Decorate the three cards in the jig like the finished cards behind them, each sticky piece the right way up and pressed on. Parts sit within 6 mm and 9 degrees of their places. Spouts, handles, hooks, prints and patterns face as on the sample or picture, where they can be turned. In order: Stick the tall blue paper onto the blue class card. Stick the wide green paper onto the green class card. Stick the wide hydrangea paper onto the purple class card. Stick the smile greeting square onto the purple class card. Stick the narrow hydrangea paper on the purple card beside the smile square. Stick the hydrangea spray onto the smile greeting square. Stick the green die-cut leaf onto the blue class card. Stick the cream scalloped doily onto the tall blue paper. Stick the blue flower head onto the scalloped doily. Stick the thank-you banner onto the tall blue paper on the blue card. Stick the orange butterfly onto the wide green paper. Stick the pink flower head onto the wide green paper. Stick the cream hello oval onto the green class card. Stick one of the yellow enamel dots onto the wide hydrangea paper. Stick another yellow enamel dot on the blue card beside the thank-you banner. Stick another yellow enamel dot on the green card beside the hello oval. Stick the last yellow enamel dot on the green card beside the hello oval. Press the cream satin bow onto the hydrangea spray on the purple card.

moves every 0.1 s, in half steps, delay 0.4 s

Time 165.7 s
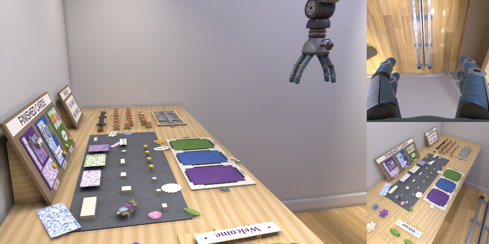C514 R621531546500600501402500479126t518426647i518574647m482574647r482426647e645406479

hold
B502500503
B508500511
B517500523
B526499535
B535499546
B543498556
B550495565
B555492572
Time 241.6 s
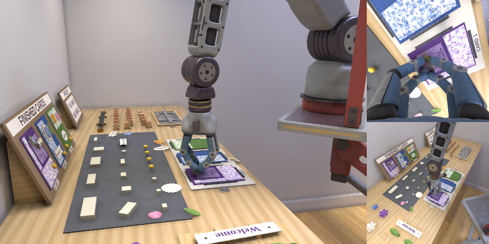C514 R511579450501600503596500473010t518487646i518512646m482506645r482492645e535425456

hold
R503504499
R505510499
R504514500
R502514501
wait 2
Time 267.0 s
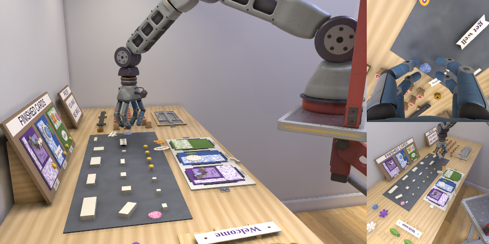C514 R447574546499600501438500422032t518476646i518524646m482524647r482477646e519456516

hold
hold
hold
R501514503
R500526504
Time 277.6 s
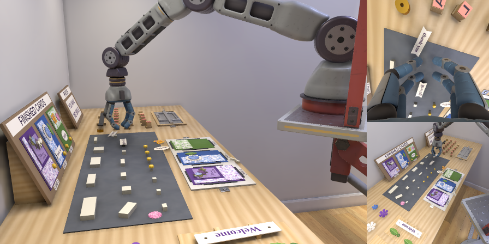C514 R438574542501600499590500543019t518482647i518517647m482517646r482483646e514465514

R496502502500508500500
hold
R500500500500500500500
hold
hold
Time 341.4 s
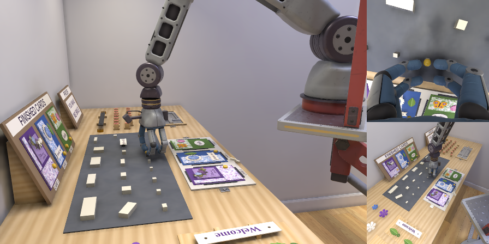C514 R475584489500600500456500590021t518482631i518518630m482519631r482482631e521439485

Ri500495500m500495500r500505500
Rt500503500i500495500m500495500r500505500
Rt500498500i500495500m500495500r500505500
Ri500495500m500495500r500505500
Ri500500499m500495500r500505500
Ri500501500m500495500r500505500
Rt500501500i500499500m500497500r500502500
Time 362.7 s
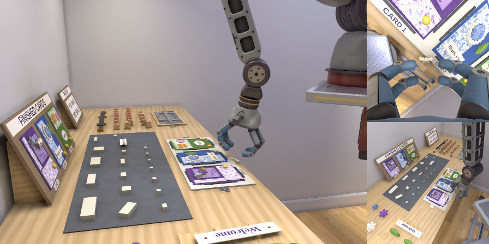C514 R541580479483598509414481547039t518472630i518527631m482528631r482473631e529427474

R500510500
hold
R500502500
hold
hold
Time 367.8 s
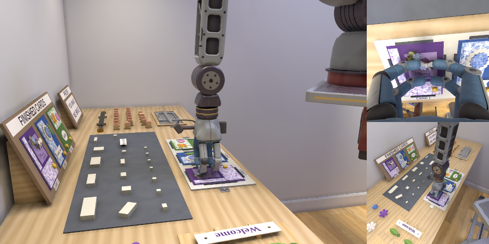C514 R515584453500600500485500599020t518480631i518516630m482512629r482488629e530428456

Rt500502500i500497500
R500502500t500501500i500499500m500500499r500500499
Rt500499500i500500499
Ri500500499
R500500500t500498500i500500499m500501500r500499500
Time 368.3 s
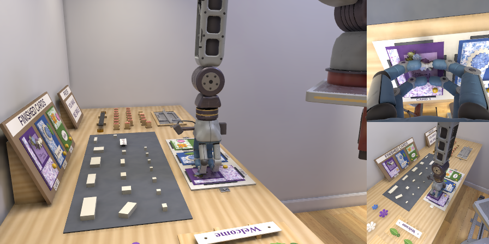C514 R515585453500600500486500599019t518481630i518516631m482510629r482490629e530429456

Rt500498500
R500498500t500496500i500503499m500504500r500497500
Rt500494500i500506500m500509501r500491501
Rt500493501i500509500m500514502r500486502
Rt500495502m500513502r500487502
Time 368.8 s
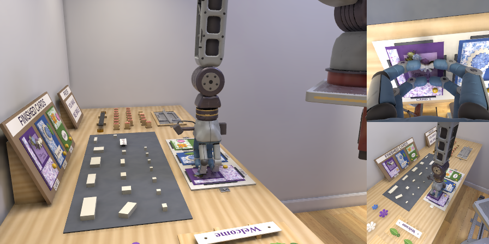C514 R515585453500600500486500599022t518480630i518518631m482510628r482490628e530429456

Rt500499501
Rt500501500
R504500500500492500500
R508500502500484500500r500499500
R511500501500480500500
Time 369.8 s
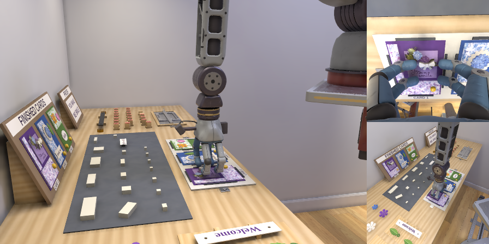C514 R517584454500600500477500597038t518473631i518527630m482527630r482474630e530429456

Rt500504499i500497500m500497500r500503500
Rt500508499i500493500m500493500r500507500
Rt500510500i500490500m500490500r500510500
Rt500499500i500499500m500499500r500501500
Rt500500499i500497498m500498498r500502498
Ri500496497m500498498r500502498
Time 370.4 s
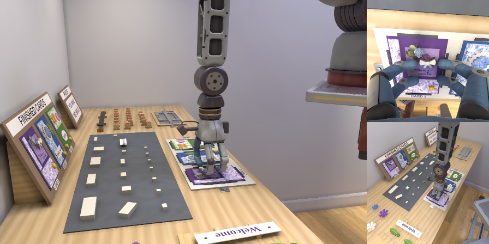C514 R517584454500600500472500596035t518475630i518526630m482525630r482475630e530428456

Rt500503499i500495498m500496498r500504498
Rt500503499i500495498m500496499r500504499
Rt500504499i500493498m500496499r500504499
Rt500505499i500492498m500496499r500504499
Rt500505498i500491497m500496499r500504499
R500500500500502500500t500506498i500490497m500496499r500504499
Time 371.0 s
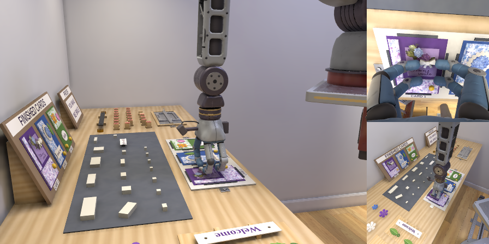C514 R517584454500600500472500596026t518479630i518521630m482518629r482482628e530428456

R501500498500510500500i500490496m500496499
R501500498500516500500t500506498
R499502497500518500500m500499500
R499502497500518500500
R499500497500520500500
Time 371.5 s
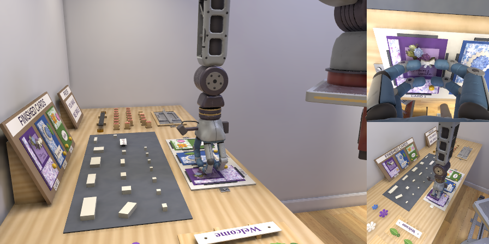C514 R517584454500600500472500596023t518481630i518520630m482512627r482488627e530428456

R501500498500520500500
R501500498502518501500
R501502498502514501500t500506498i500492498m500499501r500502501
Rr500501501
Rt500505498i500493498m500500501
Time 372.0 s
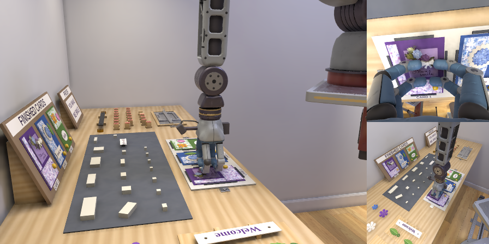C514 R517584453500600500487500599020t518482630i518518630m482510627r482489627e530428455

R500500500501500498500t500504498i500494498m500501501r500499501
Ri500496498m500503501r500497501
Rt500502499i500497499m500503501
Rm500503501r500497501
R500502500500498500500i500498499m500503501r500497501
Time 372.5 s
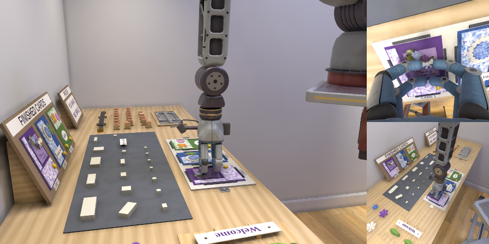C514 R518584453499600500497500600018t518483630i518517630m482509628r482490628e530428455

R497502501502492501500
R496500500502488501500t500501500i500498500
R496500500500484500500t500502499i500497499m500499500r500501500
R494500499500484500500t500503499i500495499r500502500
R493500501500484500500i500494497m500498499
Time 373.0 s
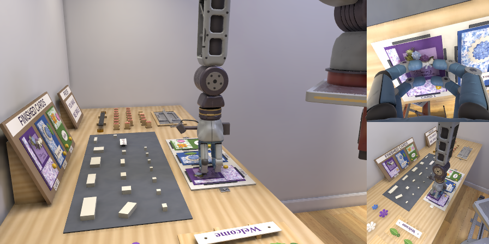C514 R518584453500600500497500600018t518483630i518517630m482513629r482487629e530428455

R493500501500488500500
Ri500494498
Ri500495498
hold
Rt500503499m500501501r500499500
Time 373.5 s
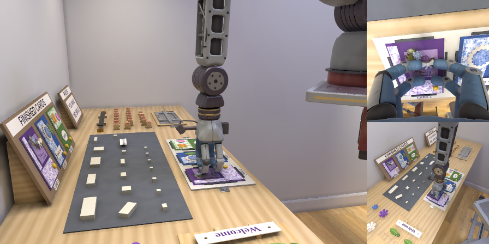C514 R517584453500600501485499599019t518483631i518518631m482513629r482487629e530428455

Rt500502499i500496498
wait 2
R502502501m500501500
R504502500
R506502501
R508502502500498500500t500503499i500495498m500499500
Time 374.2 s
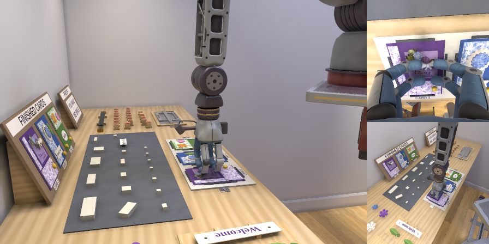C514 R516584453500600501482499598019t518483631i518518631m482513630r482487629e530428455

Rr500501500
R504500505t500503498m500498499
R503500506
R502500508
hold
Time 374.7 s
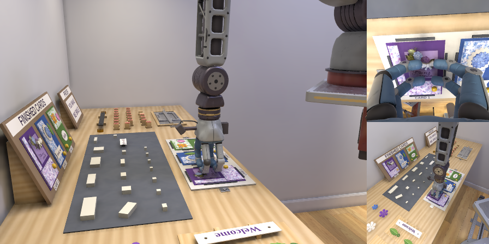C514 R517584453499600500481500598019t518483631i518518631m482513630r482487629e530428455

Rt500503499m500501501
Rr500499500
hold
Ri500496498
Ri500496499m500501500
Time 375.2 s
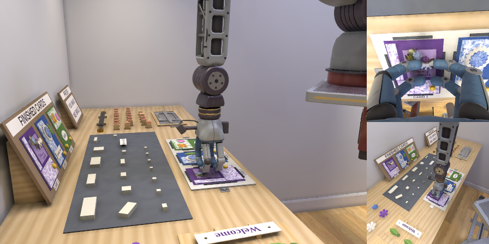C514 R517584455500600500481499598019t518482631i518518631m482512629r482487629e530428456

Rt500502499
hold
hold
R498500499500502500500
R496500495500504500500t500503499i500496498
R494500494500506500500
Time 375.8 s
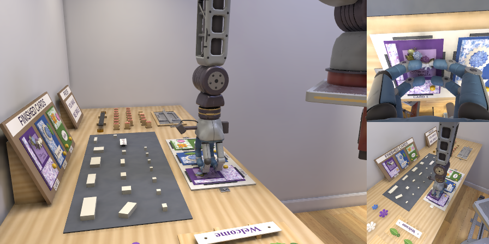C514 R517584455500600501481499598019t518482631i518517631m482514630r482487629e530428456

R494500494
R496500495500502500500
hold
hold
hold
hold
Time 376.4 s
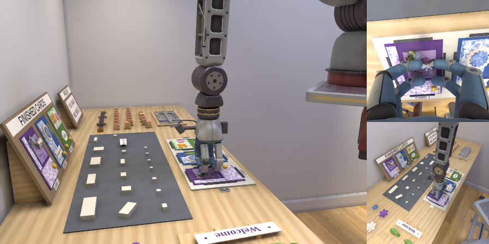C514 R516584454500600501484499599019t518483631i518518631m482514630r482487629e530428456

R498500496
R499500495
hold
Rt500501499
R498500496500500500500
Ri500493497
Rm500499500
Ri500492497r500501500
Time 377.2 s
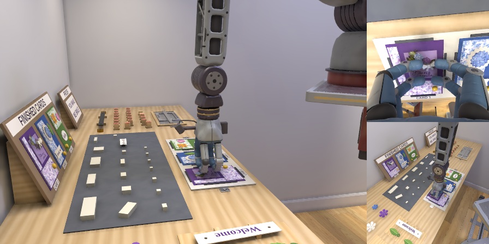C514 R516584453500600501485499599020t518484631i518520632m482514630r482487629e530428455

Ri500491496m500499499
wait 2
R499500497
R499498497
Rt500501500
Ri500493497
Rt500503498
hold
Rt500503498i500495498m500501501r500499500
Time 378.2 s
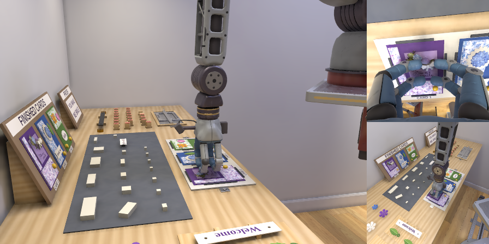C514 R516584453500600501485499599020t518482631i518519631m482512629r482487629e530428455

Ri500496498
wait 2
R500500500500508500500
R499500497500516500500
R498500496500524500500
R496500495500530500500
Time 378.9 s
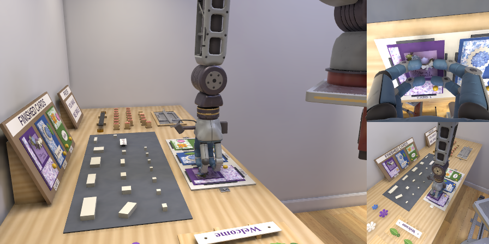C514 R516584453500600501485499599019t518482631i518517631m482513630r482487629e530428455

R497500498500528500500
R498500496500520500500
R498500499500510500500
R500500500500504500500
hold
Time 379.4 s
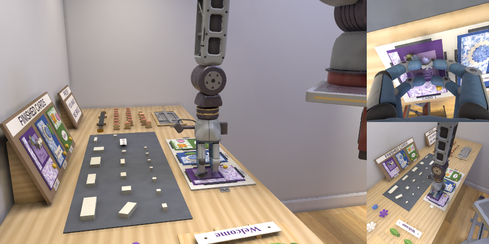C514 R516584452500600500500500600019t518482631i518517631m482513630r482487629e530428455

hold
hold
R500502500
hold
R499504502
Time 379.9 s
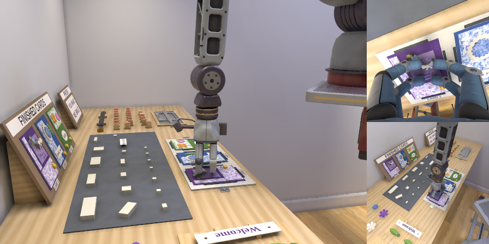C514 R515584452500600500510500599019t518482631i518517631m482513630r482487629e530428454

R499504502i500497499
R500504500t500500501i500499501m500502501r500498501
hold
hold
hold
R500500500i500498501
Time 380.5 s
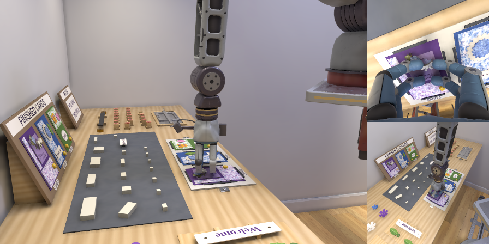C514 R515584452500600500510500599015t518485630i518516630m482513630r482486630e530429455

hold
hold
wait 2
Rm500501500r500499500
Rt500496499i500503500m500505500r500496500
Rt500493499i500507500m500508500r500492500
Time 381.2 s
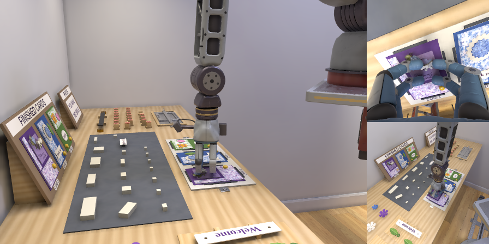C514 R515584452500600500510500599016t518484631i518516631m482515630r482485630e530428455

Rt500490501i500512500m500510500r500490500
R500500500t500492501i500511499m500509500r500491500
R500498500t500495501i500506500
Rt500498500i500502500
Rt500499499m500501500
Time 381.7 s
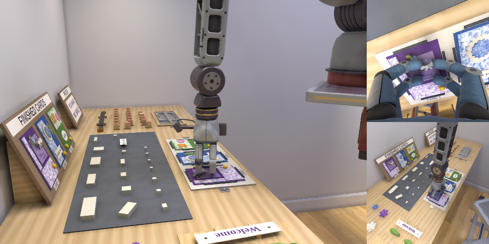C514 R515584452500600500510500599019t518482630i518517631m482517630r482483630e530429455

Ri500499500
hold
hold
hold
hold
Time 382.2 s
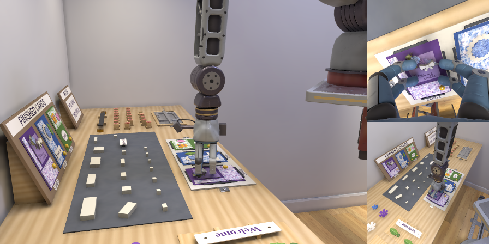C514 R515584452500600500510500600040t518472631i518528631m482528631r482472630e530428455

R500498500
R500496500
R502492501500490500500
R505488503500478500500
R507486504500466500500
R507488504500460500500
R505494503500468500500
R503496502
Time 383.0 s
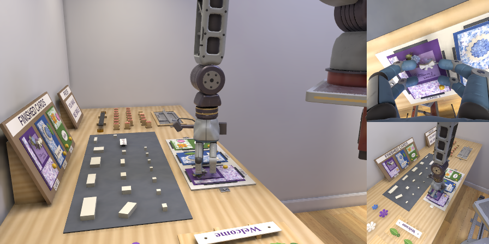C514 R515583452500600500508500600039t518472630i518527631m482528631r482472630e530428455

hold
R500500500
hold
hold
hold
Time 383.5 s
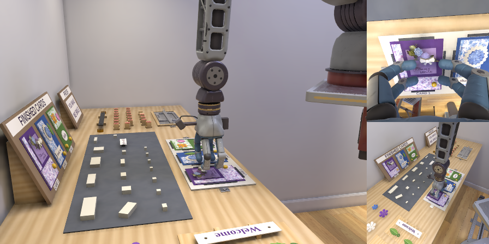C514 R517581453500600501482499598039t518472630i518527631m482528631r482472630e532425455

R492500502
R482502503
R475504507
R478508506
R486514504
R496522502
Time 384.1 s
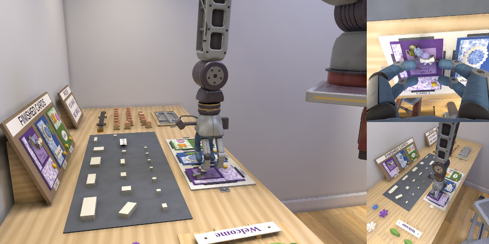C514 R516581453500600501483499598039t518472630i518527631m482528631r482472630e532425456

R499518502
R500512500
hold
hold
Rt500500501
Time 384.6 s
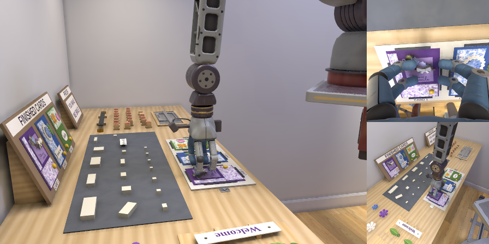C514 R512584454500600501483499598039t518472630i518527631m482528631r482472630e530429457

hold
Rt500500502
R500504500
Rt500499502
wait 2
R499500502
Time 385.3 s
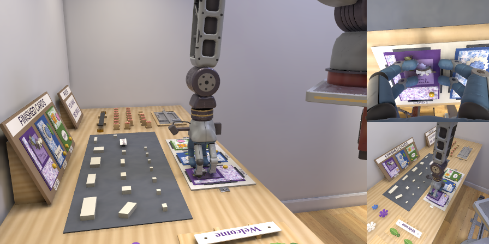C514 R512585454500600500483500598038t518473630i518527631m482528631r482472630e529430457

R501494503498498499500
R502488504
R506486506
R513488514t500500499
R518494524
R518502522
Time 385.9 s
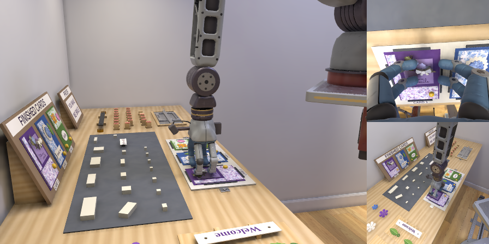C514 R512584455500600500482500598039t518472631i518527631m482528631r482472630e529429457

R511508513
R506510506
R503510502
hold
Rt500500501
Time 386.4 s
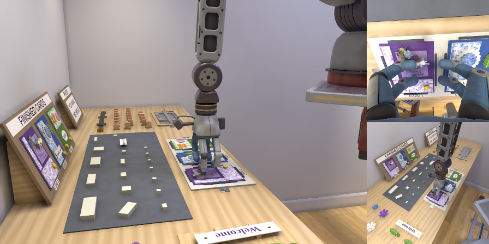C514 R515582458500600500482500598039t518472631i518527631m482528631r482472630e530427460

hold
Rt500500502
hold
R500498500
R500494500t500500502
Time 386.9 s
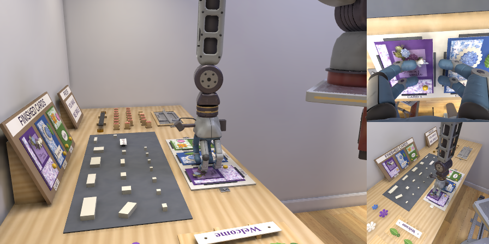C514 R516584459500600500482500598039t518473629i518527631m482528631r482472630e529428461

R503494495500502504500
R505494487499500511500
R506498478498500515500t500500499
R505502475497500517500
R503504479496500516500
R503504486497500514500
R501508494
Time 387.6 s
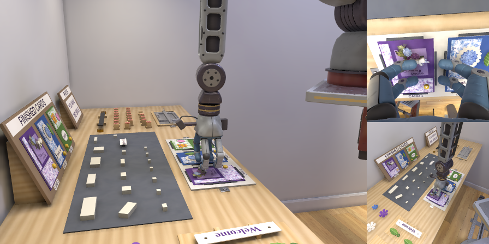C514 R516583458498600500482500598039t518473632i518527631m482528631r482472630e530427459

R502512497500500504500
R498512499
R500510500
hold
Rr500500501
